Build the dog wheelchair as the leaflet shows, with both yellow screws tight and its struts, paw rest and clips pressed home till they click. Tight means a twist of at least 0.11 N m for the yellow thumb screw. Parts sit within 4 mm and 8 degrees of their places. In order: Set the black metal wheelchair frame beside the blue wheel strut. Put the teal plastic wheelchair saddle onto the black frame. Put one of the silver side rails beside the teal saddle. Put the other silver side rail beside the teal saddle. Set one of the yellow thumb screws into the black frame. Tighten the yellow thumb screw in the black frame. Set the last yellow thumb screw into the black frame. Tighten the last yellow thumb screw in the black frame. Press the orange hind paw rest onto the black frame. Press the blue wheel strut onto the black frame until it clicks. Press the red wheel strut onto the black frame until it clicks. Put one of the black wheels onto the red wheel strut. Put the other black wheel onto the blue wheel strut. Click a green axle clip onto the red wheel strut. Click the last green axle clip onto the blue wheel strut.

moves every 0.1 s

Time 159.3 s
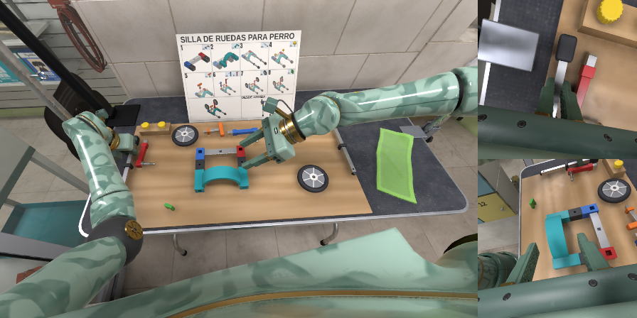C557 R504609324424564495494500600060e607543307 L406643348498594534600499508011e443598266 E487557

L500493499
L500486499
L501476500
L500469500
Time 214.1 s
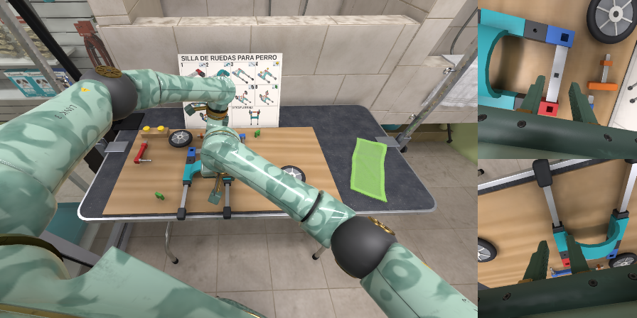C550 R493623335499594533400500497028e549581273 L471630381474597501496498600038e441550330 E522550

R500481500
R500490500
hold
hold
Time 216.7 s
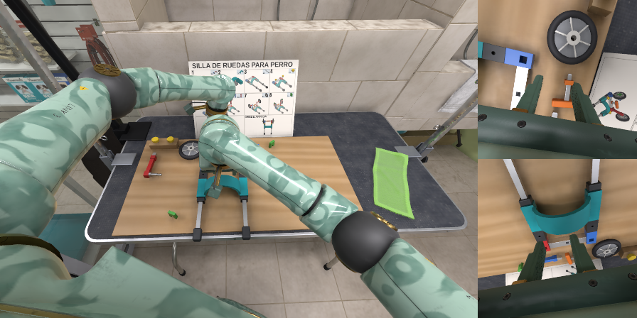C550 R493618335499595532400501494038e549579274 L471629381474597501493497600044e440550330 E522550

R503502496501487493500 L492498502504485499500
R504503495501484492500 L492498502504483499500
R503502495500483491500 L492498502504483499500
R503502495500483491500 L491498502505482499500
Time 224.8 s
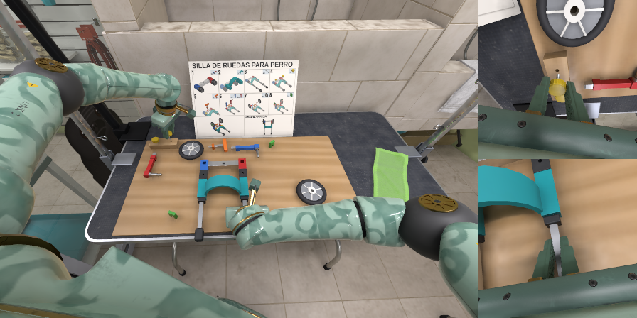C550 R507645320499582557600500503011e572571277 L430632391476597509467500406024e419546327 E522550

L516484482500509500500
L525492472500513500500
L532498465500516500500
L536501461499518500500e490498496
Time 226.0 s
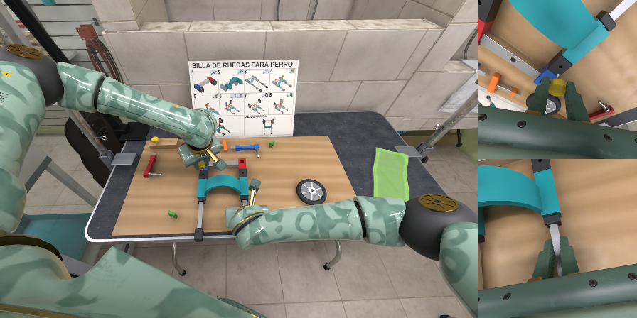C550 R507645320499582557600500503011e572571277 L468630351486596522416500446024e415540326 E522550

hold
hold
hold
L500500500
L499502500
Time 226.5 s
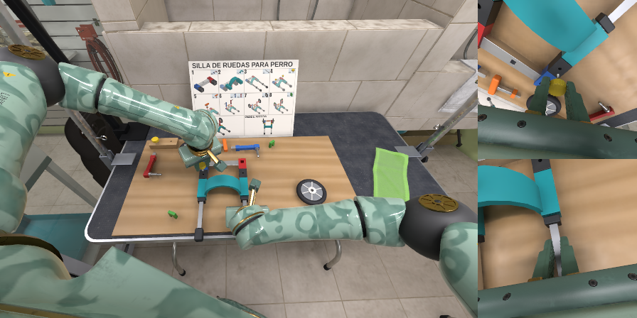C550 R507645320499582557600500503011e572571277 L468631351486597522416500446024e415540326 E522550

L499503500
L499504500
L499505500
L498505500501501501500
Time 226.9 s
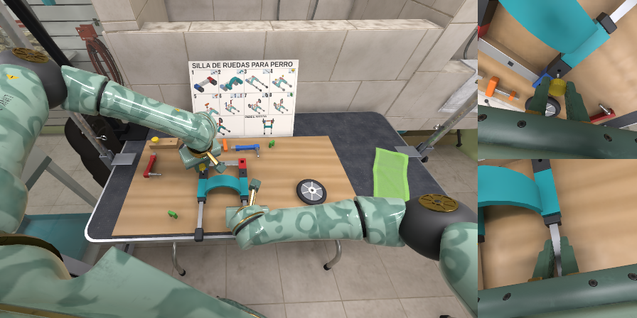C550 R507645320499582557600500503011e572571277 L467633352486596522416499446024e416542326 E522550

L498505500
L499505500
L499505500
L499504500
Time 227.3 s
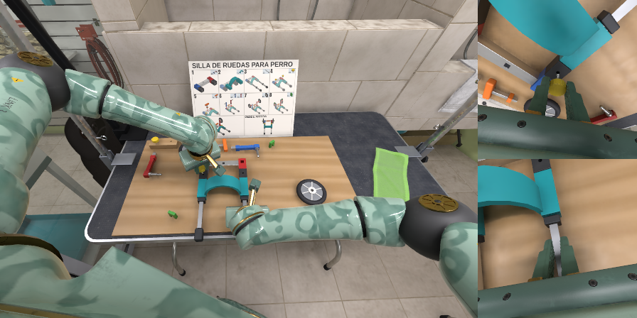C550 R507645320499582557600500503011e572571277 L467635352485596523415499447024e416543326 E522550

L500505500
L501506499
L500499500
hold
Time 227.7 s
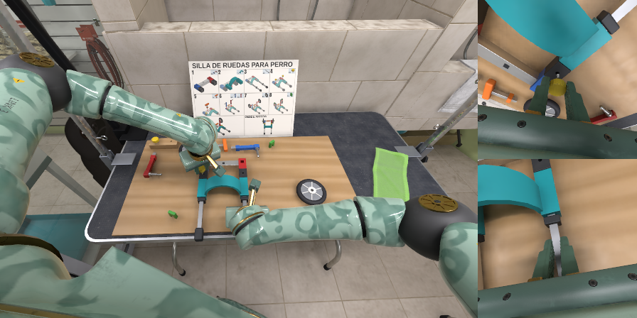C550 R507645320499582557600500503011e572571277 L467635352485596523415499447024e416543326 E522550

L500500500
L500500499
hold
hold
L500498500
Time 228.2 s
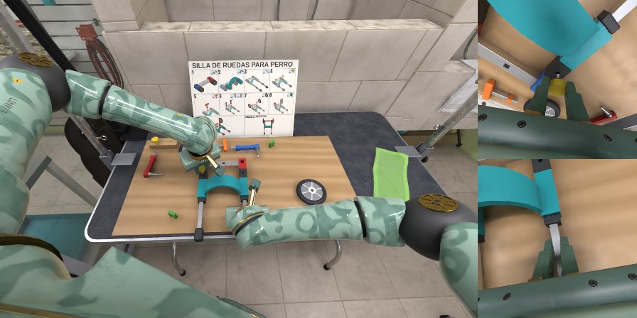C550 R507645320499582557600500503011e572571277 L467635352485596523415499447024e416543326 E522550

L500497500
L500497499500500501500
L500497499
hold
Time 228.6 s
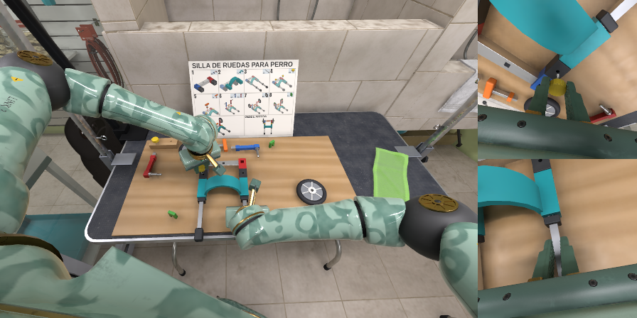C550 R507645320499582557600500503011e572571277 L467634352484596523415498447024e416543326 E522550

hold
hold
L500501500
L500502500
L500503500
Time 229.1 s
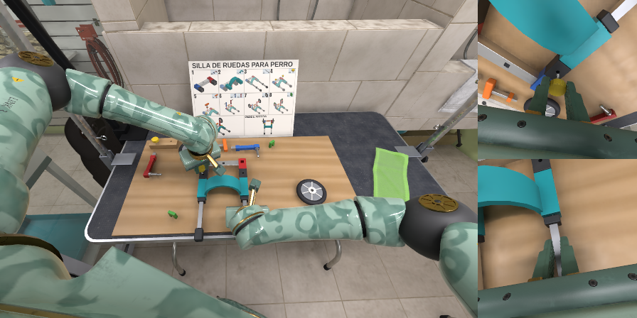C550 R507645320499582557600500503011e572571277 L467635352484596523415498447024e416543326 E522550

L500504499
L500505499
L500499500
hold
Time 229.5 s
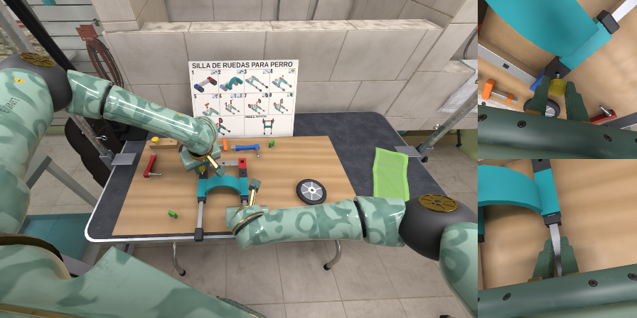C550 R507645320499582557600500503011e572571277 L467635352484596523415498447024e416543326 E522550

L500500500
L500500499
hold
hold
L500498500
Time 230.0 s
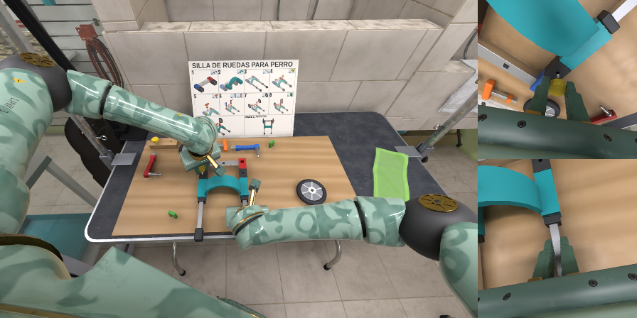C550 R507645320499582557600500503011e572571277 L467635352484596523415498447024e416543326 E522550

L500497500
L500497499501500500500
L500497499
L500498500
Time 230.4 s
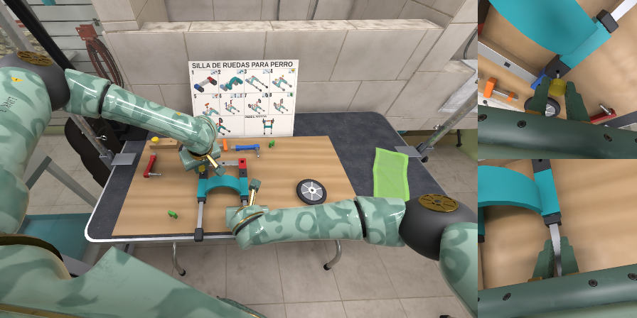C550 R507645320499582557600500503011e572571277 L467634352484596523415499447024e416543326 E522550

hold
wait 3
L500502500
L500504500
L500505499
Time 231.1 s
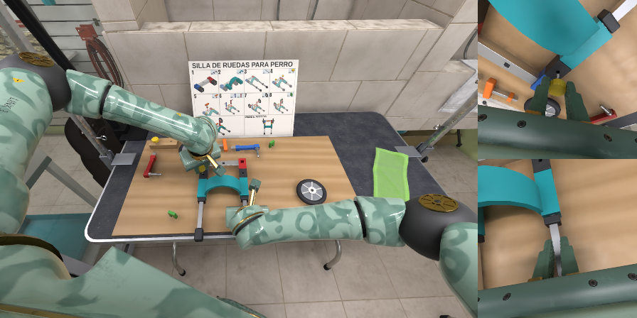C550 R507645320499582557600500503011e572571277 L467635352484596523415499447024e416543326 E522550

L500505499
L500499500
hold
L500500500
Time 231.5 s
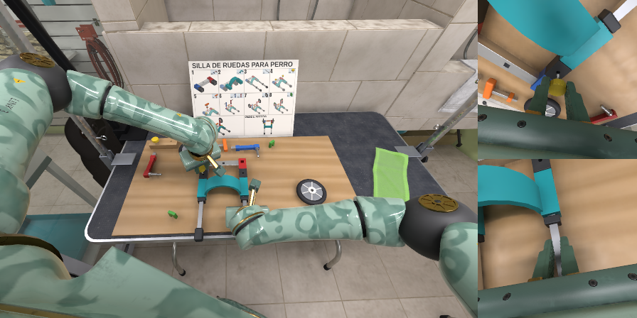C550 R507645320499582557600500503011e572571277 L467635352484596523415499447024e416543326 E522550

hold
hold
hold
L500498499
L500497499
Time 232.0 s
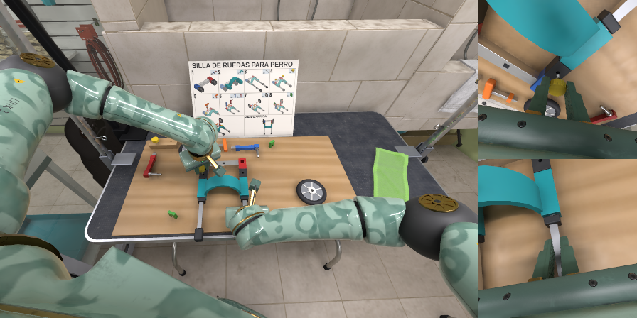C550 R507645320499582557600500503011e572571277 L467635352484596523415499447024e416543326 E522550

L501496499
L501497498
hold
L500499499499500500500
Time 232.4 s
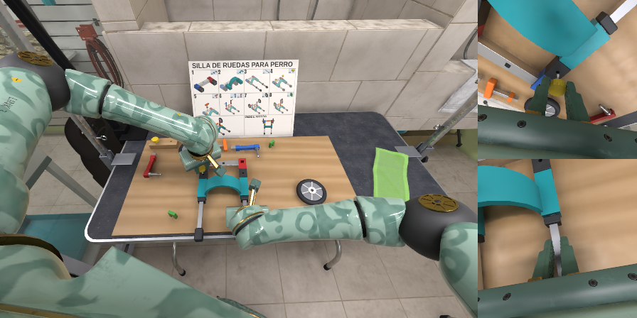C550 R507645320499582557600500503011e572571277 L467634351484596523415499447024e416543326 E522550

hold
hold
hold
L500502500
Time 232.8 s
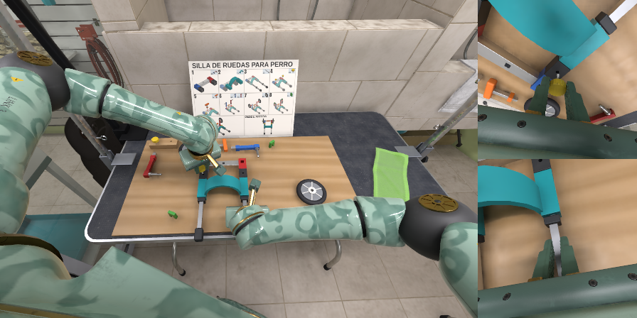C550 R507645320499582557600500503011e572571277 L467634351484596523415498447024e416543326 E522550

L500503500
L500504499
L500504499
L500505500
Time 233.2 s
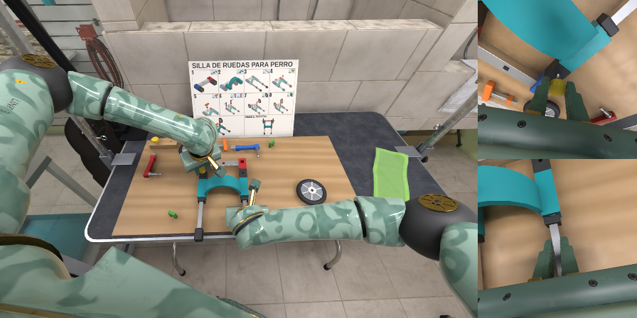C550 R507645320499582557600500503011e572571277 L467636351484596523415499447024e416544326 E522550

L500505500
L500505499
L500505499
L500505500
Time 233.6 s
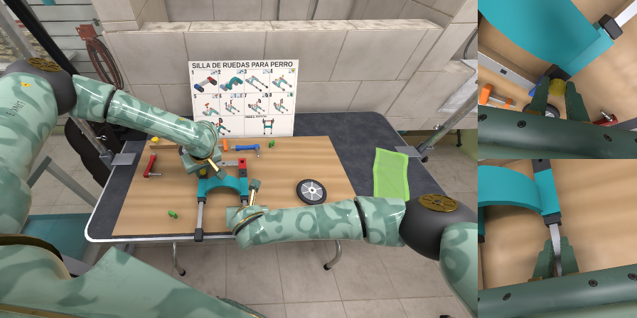C550 R507645320499582557600500503011e572571277 L467638351484596523415498447024e417545326 E522550

L500505500
L500504500
L500504499
L499504499
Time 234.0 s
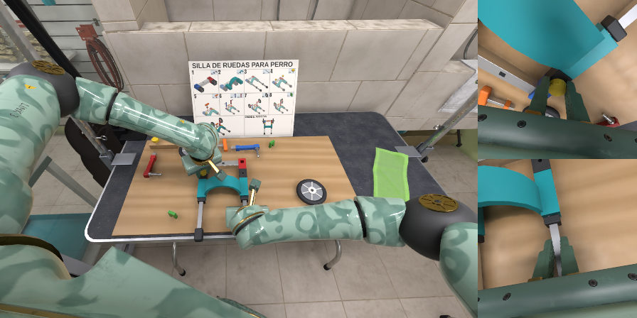C550 R507645320499582557600500503011e572571277 L467640351484596523415499447024e418546326 E522550

L500499500
hold
hold
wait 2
L500500499
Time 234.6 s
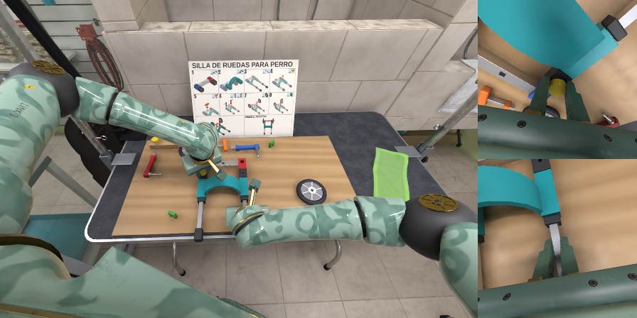C550 R507645320499582557600500503011e572571277 L467640351484596523415498447024e418546326 E522550

L499500499500500500510
hold
hold
hold
L500499499499500499500
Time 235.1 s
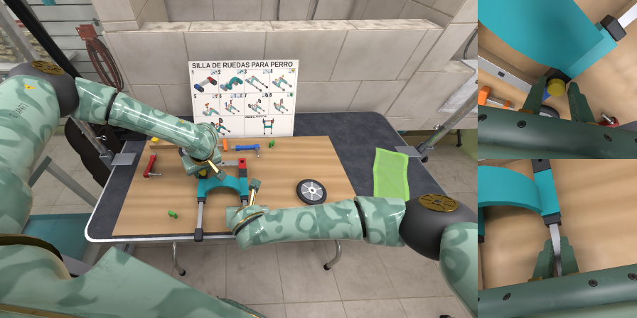C550 R507645320499582557600500503011e572571277 L467640351484596523415498447034e418546326 E522550

L501498498493500495500
L501498498487500491500
L501497498485500490500
L501497498487500491500
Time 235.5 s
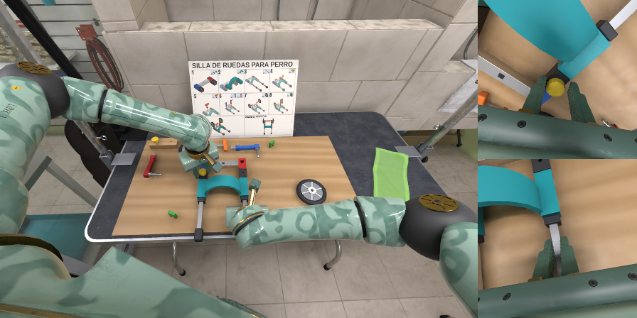C550 R507645320499582557600500503011e572571277 L467639350495600507415499447034e413546324 E522550

L501498499492500494500
hold
L500499500
hold
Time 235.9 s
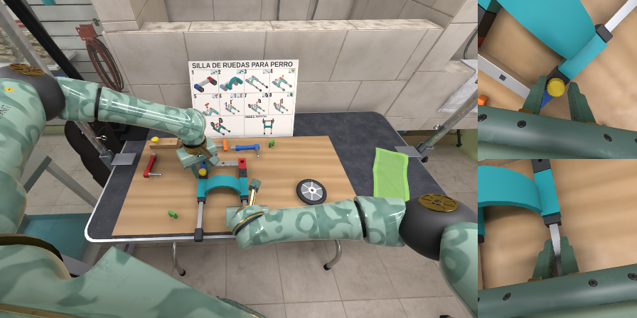C550 R507645320499582557600500503011e572571277 L467639350500600500415500447034e412547324 E522550

L500499499500500500466
hold
L500500500
hold
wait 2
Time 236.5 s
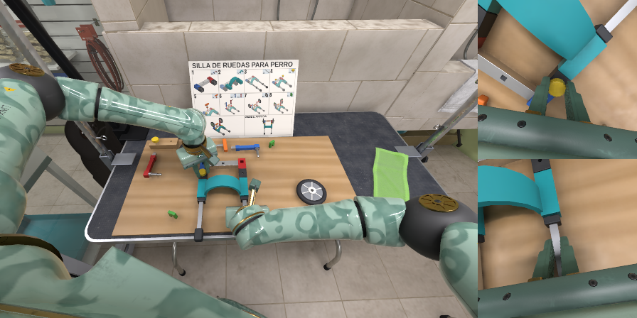C550 R507645320498582557600500503011e572571277 L468639350500600500415500447024e412547324 E522550

L500500500501507500500
L500501500501527500500
L500501500501546500500
L500500500501554500500
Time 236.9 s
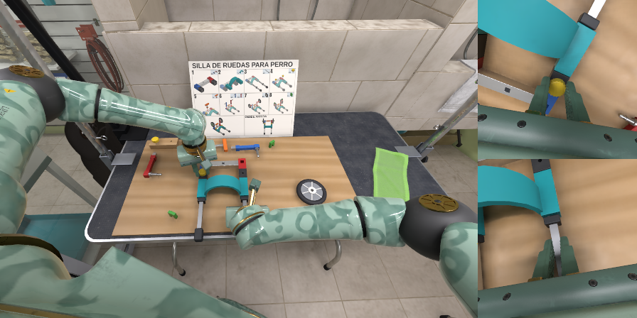C550 R507645320499582557600500503011e572571277 L467639350500600500402500481024e411547323 E522550

L500500500501555500500
L501500500501555500500e500501500
L501500499501555500500
L501500499501555500500
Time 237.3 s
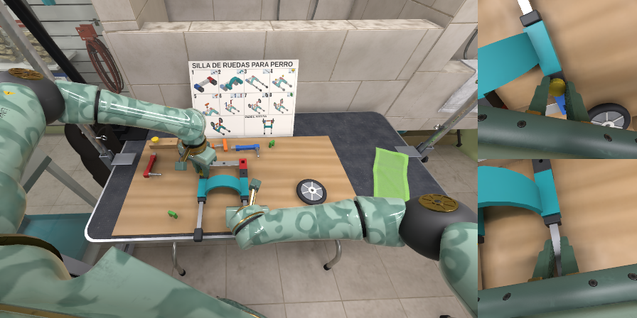C550 R507645320499582557600500502011e572571277 L467639350500600500414500551024e411548323 E522550

L501500500501555500500
L501500500500555500500
L501500499500555500500
L502500498501555500500e500501500
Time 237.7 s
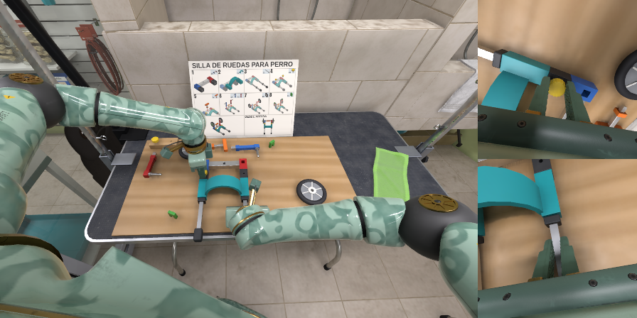C550 R507645320499582557600499502011e572571277 L467639350500600500489500599024e410550322 E522550

L502500498501556500500
L502500498500556500500
L502500498500551499500
L501500497500537499500
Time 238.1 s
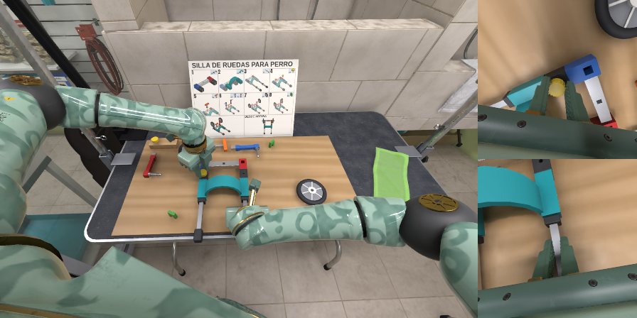C550 R507645319499582557600499503011e572571277 L467639351499600501564500577024e410551322 E522550

L501500497500524499500
L502500498500519499500
L502500498500518499500
L502500498500518499500
